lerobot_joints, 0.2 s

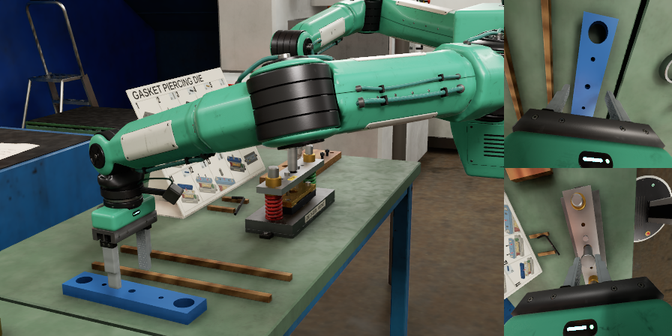R joints 102 19 -101 105 -81 80 -6, 512 1 175, 0 0 -100, -100 0 0, 27. L joints 96 65 -113 86 -85 73 17, 599 506 57, 0 -1 -100, 4 100 -1, 70. Torso joints 654. Base. Camera -46 1349 513, 42 -87 -26, -90 -43 -3
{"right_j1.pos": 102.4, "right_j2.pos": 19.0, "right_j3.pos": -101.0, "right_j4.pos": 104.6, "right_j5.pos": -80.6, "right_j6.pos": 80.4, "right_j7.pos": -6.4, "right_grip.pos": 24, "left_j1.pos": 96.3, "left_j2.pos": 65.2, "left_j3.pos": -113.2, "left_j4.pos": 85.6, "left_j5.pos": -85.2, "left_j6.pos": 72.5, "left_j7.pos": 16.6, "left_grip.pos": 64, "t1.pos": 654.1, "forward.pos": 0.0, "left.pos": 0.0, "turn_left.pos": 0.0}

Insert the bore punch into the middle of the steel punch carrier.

{"right_j1.pos": 101.8, "right_j2.pos": 19.0, "right_j3.pos": -101.4, "right_j4.pos": 104.7, "right_j5.pos": -81.3, "right_j6.pos": 80.0, "right_j7.pos": -6.2, "right_grip.pos": 0, "left_j1.pos": 96.3, "left_j2.pos": 65.2, "left_j3.pos": -113.2, "left_j4.pos": 85.7, "left_j5.pos": -85.2, "left_j6.pos": 72.5, "left_j7.pos": 16.6, "left_grip.pos": 64, "t1.pos": 654.2, "forward.pos": 0.0, "left.pos": 0.0, "turn_left.pos": 0.0}
